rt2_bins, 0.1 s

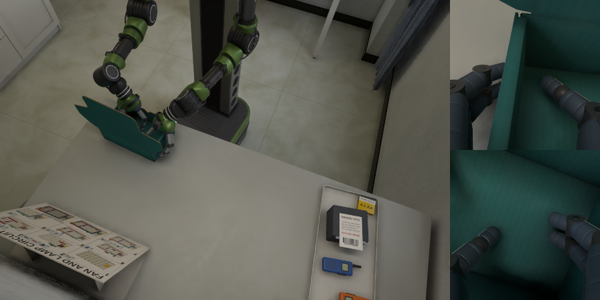R 542 -19 803, 37 14 -92, 48 -87 6, 53, tips 0 -37 146, 12 33 147, -12 33 146. L 580 131 806, 76 11 -64, 12 -99 -3, 35, tips 0 27 145, 12 -25 147, -12 -25 147. Base. Camera 994 627 1904, -44 -21 -87, -50 87 4

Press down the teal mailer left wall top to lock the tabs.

0 128 128 128 128 128 128 162 128 133 127 128 126 128 128 126 128 128 128 131 128 128 128 184 128 128 128 128 128 128 128 128 128 128 128 128
